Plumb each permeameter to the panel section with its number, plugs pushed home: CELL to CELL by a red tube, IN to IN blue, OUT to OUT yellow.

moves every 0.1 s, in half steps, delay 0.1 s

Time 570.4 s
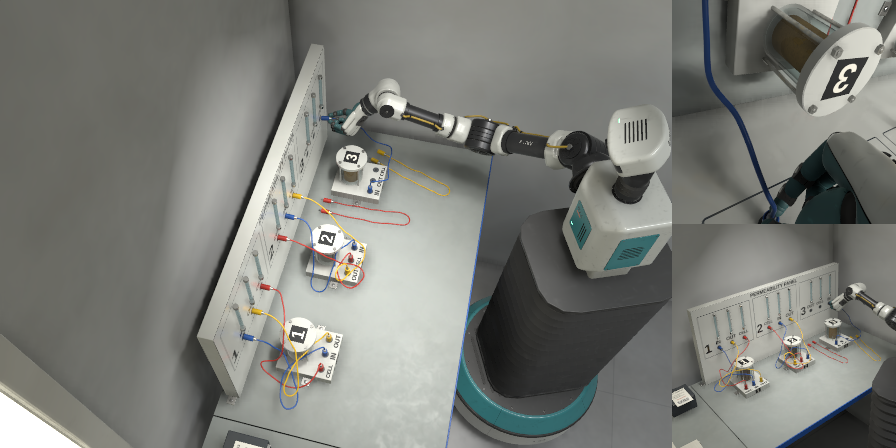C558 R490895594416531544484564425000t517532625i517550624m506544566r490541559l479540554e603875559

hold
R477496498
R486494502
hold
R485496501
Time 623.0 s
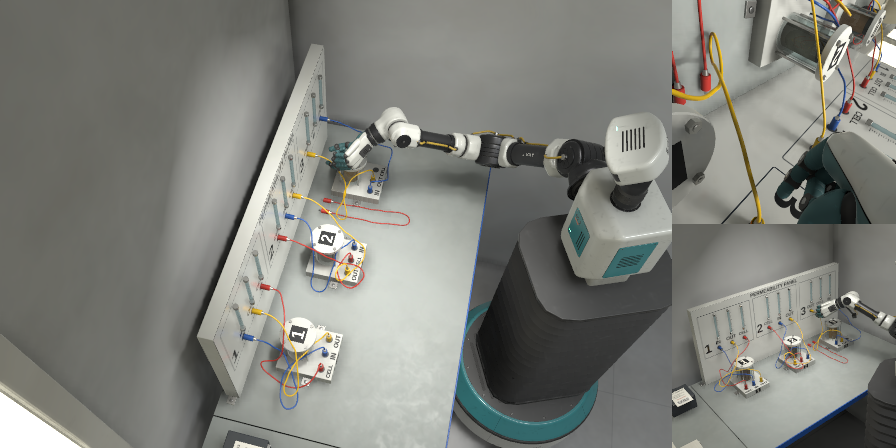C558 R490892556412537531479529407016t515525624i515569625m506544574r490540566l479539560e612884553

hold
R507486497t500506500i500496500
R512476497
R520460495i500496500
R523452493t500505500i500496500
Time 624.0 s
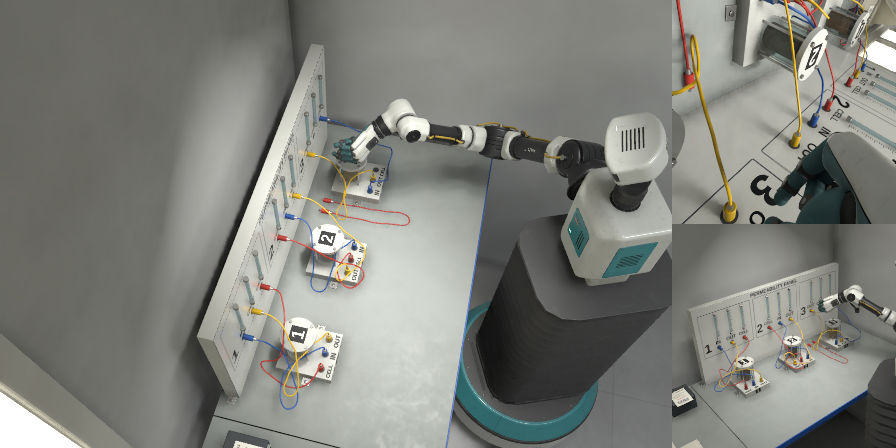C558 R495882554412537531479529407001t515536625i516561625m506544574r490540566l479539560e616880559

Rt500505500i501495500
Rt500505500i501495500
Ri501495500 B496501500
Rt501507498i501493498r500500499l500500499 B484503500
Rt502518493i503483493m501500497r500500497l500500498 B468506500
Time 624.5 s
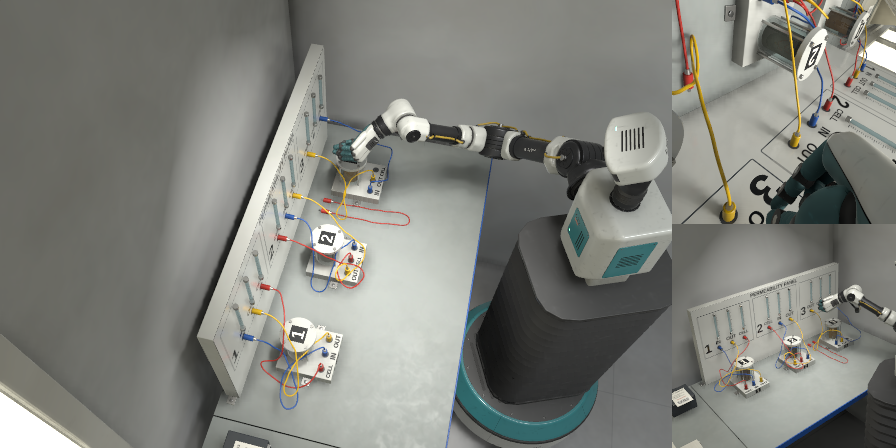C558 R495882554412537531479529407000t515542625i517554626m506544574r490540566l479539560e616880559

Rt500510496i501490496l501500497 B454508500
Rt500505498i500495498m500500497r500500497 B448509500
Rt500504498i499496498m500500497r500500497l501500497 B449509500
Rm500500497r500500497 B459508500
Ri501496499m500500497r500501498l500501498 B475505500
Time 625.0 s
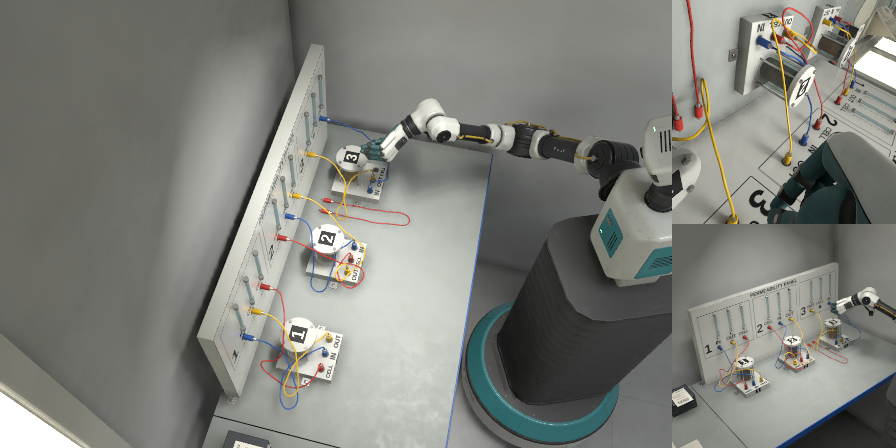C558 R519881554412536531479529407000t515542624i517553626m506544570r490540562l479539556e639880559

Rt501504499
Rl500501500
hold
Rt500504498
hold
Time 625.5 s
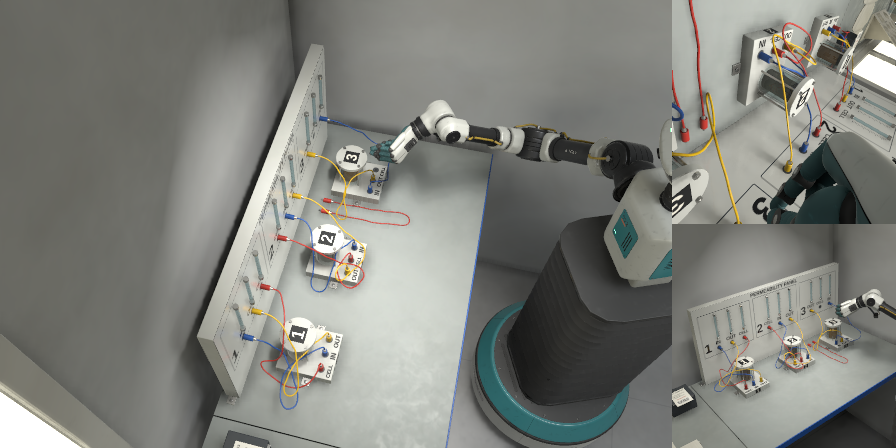C558 R522883553413537531479528407000t515542624i517554626m506544568r490541560l479540555e644881557

hold
hold
hold
Ri500497499
hold
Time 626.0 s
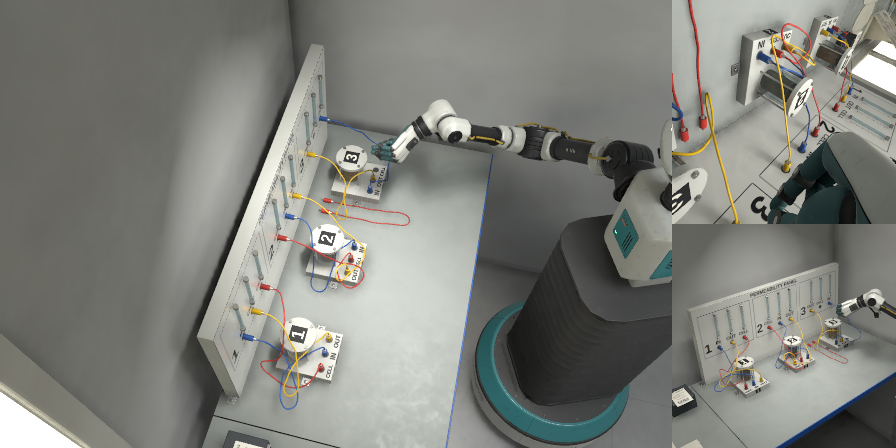C558 R524882553412537531479529407000t515542624i517553626m506544568r490541560l479540555e644881558

hold
R518496491497500495500
R534502484494500487500
R559512470487500477500
R573526458480502467500t501504499
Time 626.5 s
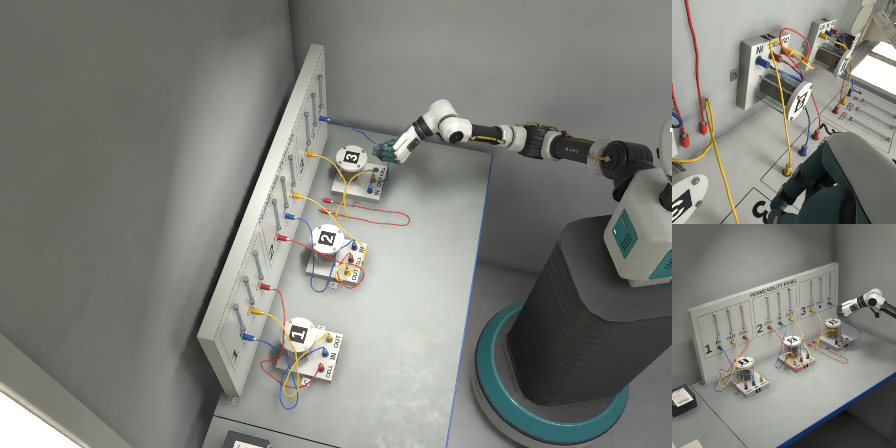C558 R526882552414540531480528406000t515542624i517554626m506544568r490541560l479540555e646880559

R580544448476502458500i501497499
R572560443476500454500
R561578442475498452500
R546590444476498454500
R531600449477498456500
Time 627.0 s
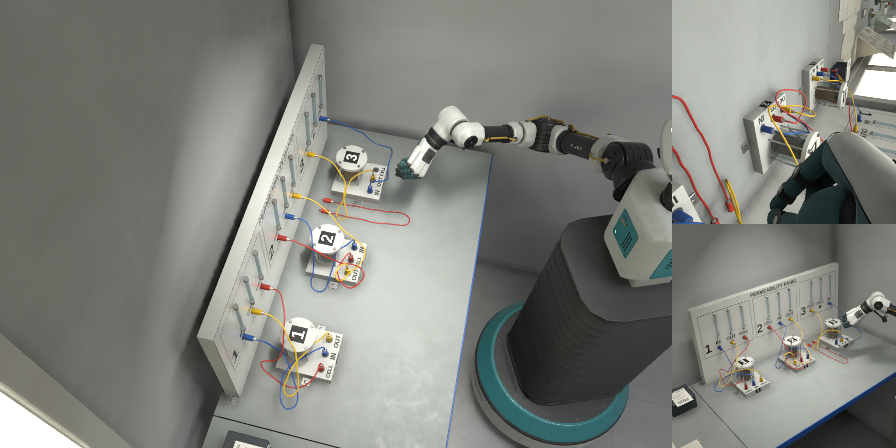C558 R543895541432570521486516402000t515542624i517554626m506544568r490541560l479540555e652879563

R517602452479496457500
R504602458481496460500
R495596462484496468500
R493576472489498477500t500503499
R494550483494498483500
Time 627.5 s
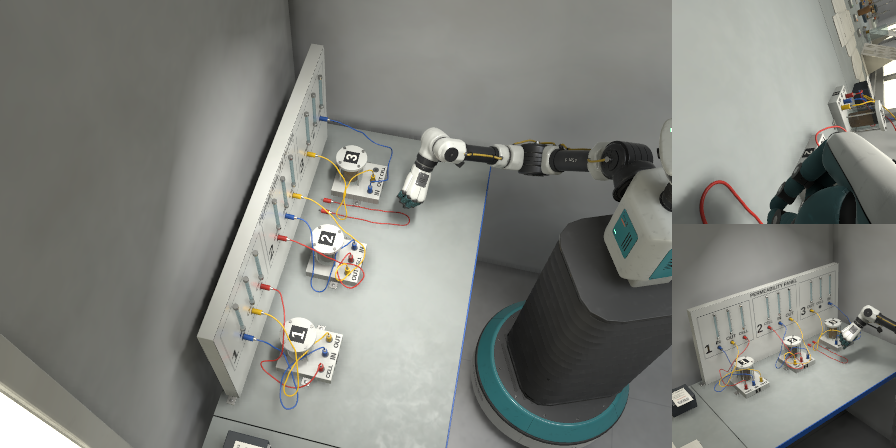C558 R548921529459591506492502400000t515542624i517554626m506544568r490541560l479540555e644890547

R498524492
hold
hold
hold
hold
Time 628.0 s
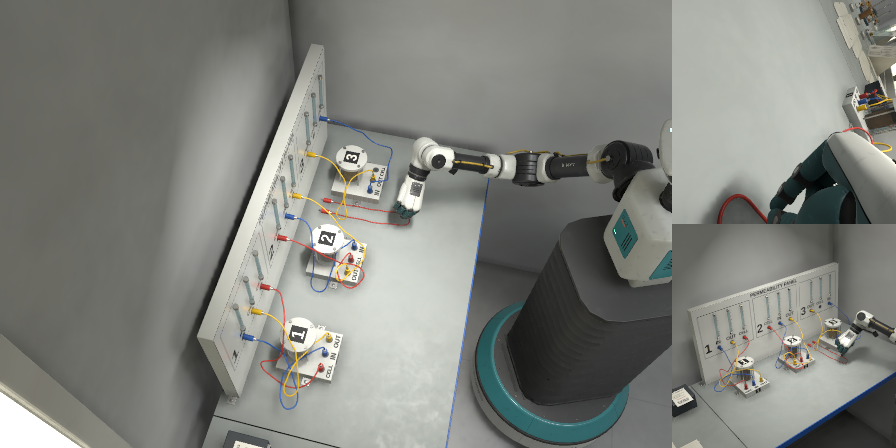C558 R547929527466594503493500400000t515542624i517554626m506544568r490541560l479540555e640892542

R499516503
R500536504
R500544504498500501500
R503534501t500503498
R509520496
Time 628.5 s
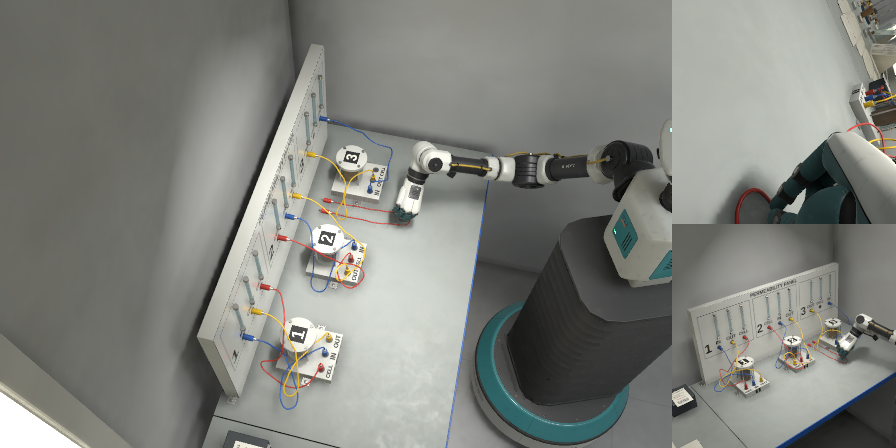C558 R546935528466594502493500400000t515542624i517554626m506544568r490541560l479540555e640892540

R522510490
R541500480
R560498469
R570498455t501509498i501493497m500500501
R568498447t502520493i503482492
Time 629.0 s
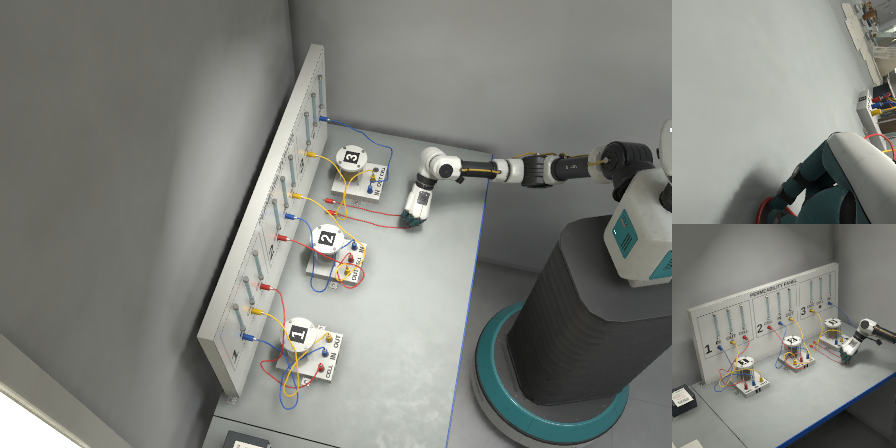C558 R555938524465594502493500400000t515542623i517553626m506544568r490541560l479540555e647896542

R563498443t504529488i505474486m500500498r500501498l500500499
R562496439t504528487i506474486m500500497r500501497l500501498
R562496439
R561498437i506473486m500500497r500501498l500501498
R559498438t506527487m500501498r500501498l500501498
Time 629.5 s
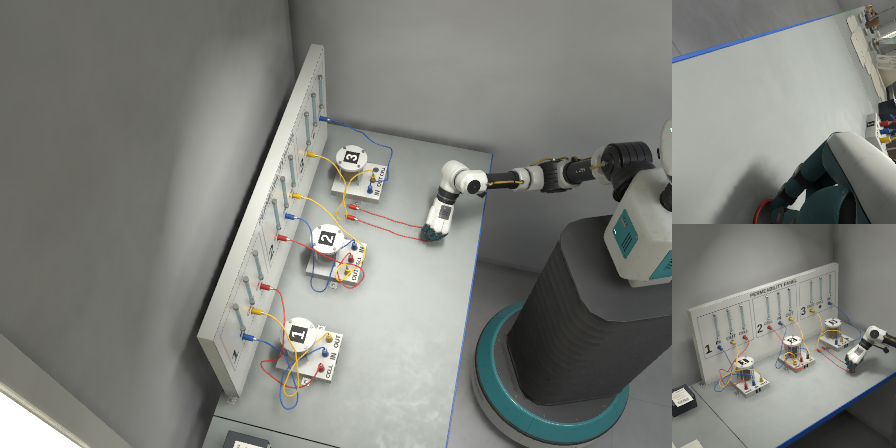C558 R570938510465594502493500400000t512545623i517552625m506544565r490542558l478541553e662901542

R559498438t506527488m500501498
R559498438
R559498438
R555498440
R548496448t507527487m500500499
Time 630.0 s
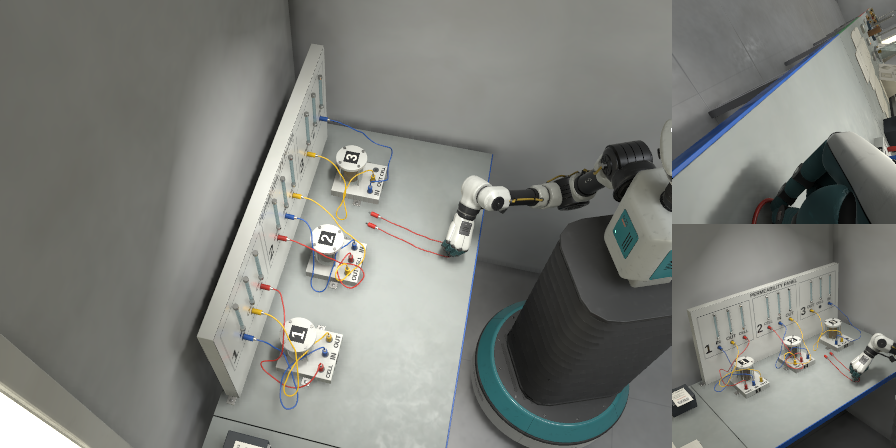C558 R584938496465594502493500400000t512546624i516553625m506545563r490543556l478542551e674908532

R520494477
R494486505
R482466518
R488444512
R496434502
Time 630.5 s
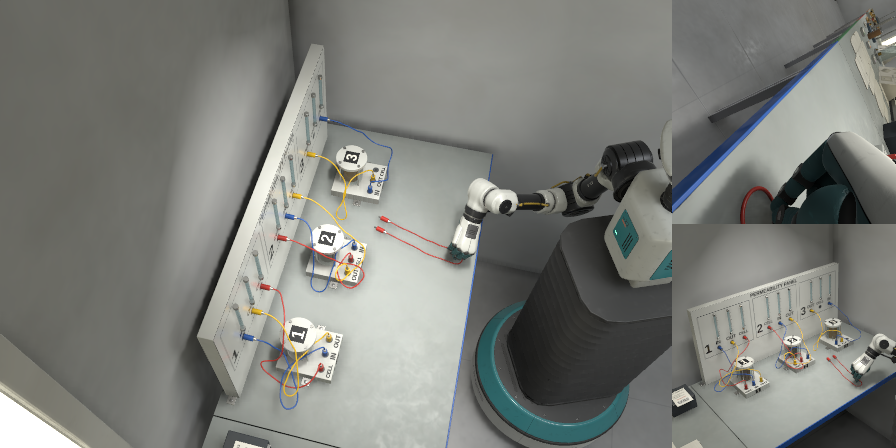C558 R586934494465594502493500400000t512546624i516553625m506545563r490543556l478542551e676910528

R501436497t507525487
R503460496t505517491i504480491m500501498r499501498l500501498
R502480499t504508495i503489496m500501497
Rt503500499i502498500m500501498
R499498498t502500499m500499502r500500501l501499501
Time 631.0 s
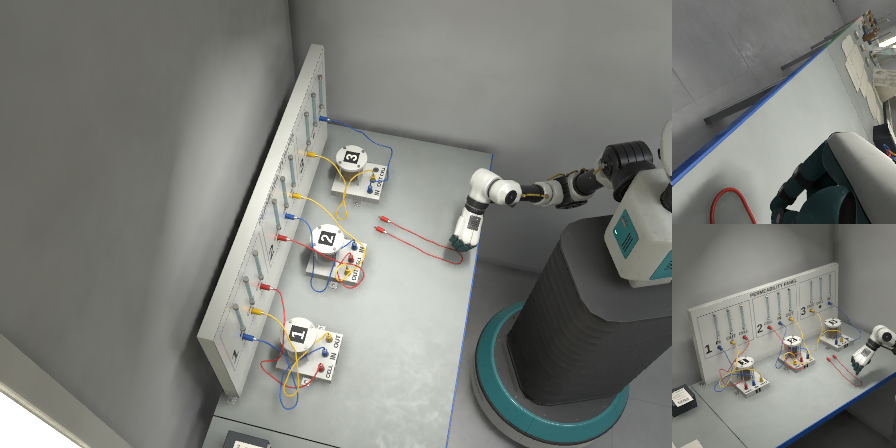C558 R586924494466594502493500400000t513544623i518553626m506546560r490544555l478543549e672908533

Rm500498505r500499503l501498503
R494494501501502502500t501500499i500499499m500499505r500498504
R481488511503504507500t501493500i500506500m500499506r500499503l501499502
R459480526505510515500t501485501i499513501m500500506r500498507l501498505
R435476545508516525500t500484501i497515501m500500506r500499504l500499504
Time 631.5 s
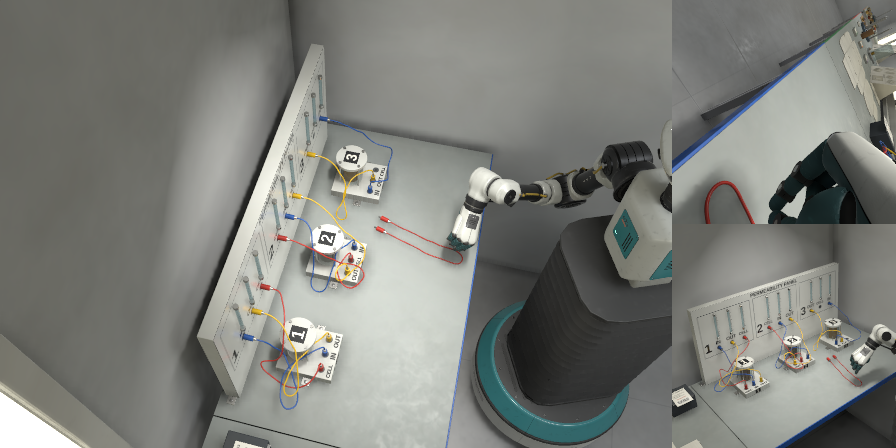C558 R583923495463593504491500400000t514539623i518556626m506544567r490542558l478541553e671908533

R414474557509520533500i497510500m500500506l500499503
R402480565510522540500t500496500i498504499r500500502l500500502
R397490567511524541500m500500502
R395504568512526543500m500500501r500500502l500500502
R397516567513526540500r500500502
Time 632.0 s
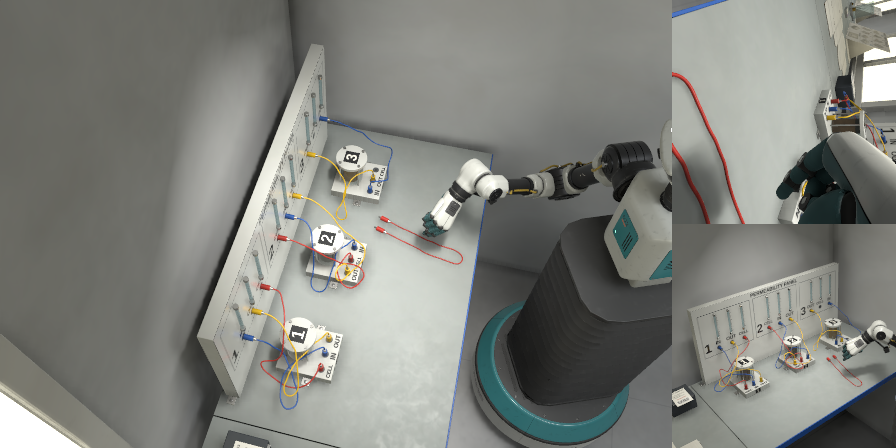C558 R561919511441578518473503404015t514526624i515568626m506544574r490541564l478539557e667905538

R402526563512524539500l500500502
R417528553509520533500l501500501
R440524538508514525500t500501500
R467516523506508517500
hold
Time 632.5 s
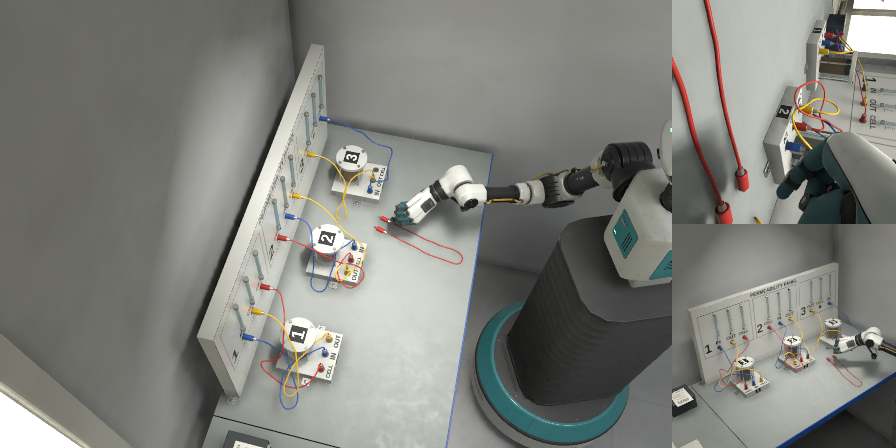C558 R540924524427559534458501409014t514526624i515568626m506544574r490541566l479539559e662906532

hold
hold
hold
R496506502
R493514503
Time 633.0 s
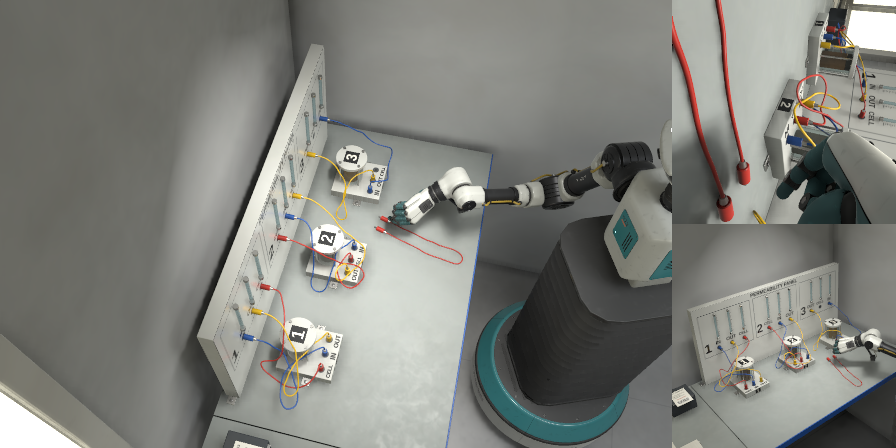C558 R539925525426557535457500410014t514527624i515568626m506544574r490541566l479539559e662907531

R486528507
R482538509498500501500
R484544508
R487540506
R495532503
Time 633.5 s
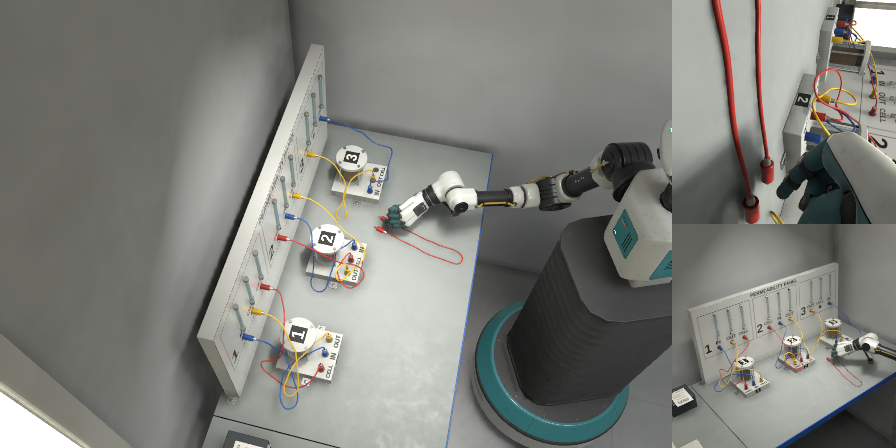C558 R536933527426557535457500410014t514527624i515568626m506544574r490541566l479539559e660907530

R500526500
R503518496
R503510496
R502504499
hold
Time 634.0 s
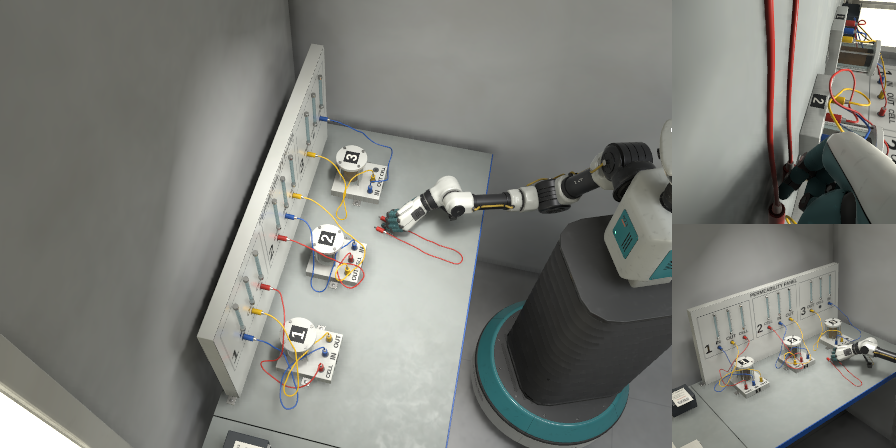C558 R535939527426557535457499410014t514527624i515568626m506544574r490541566l479539559e659907528

Ri499500500
R502500499t501501500i500497499
Rt502510498i502488497m500500498r500500499l500500499
Rt503519494i504479493m500500497r500500497l500500497
Rt503525491i504475490m500500497
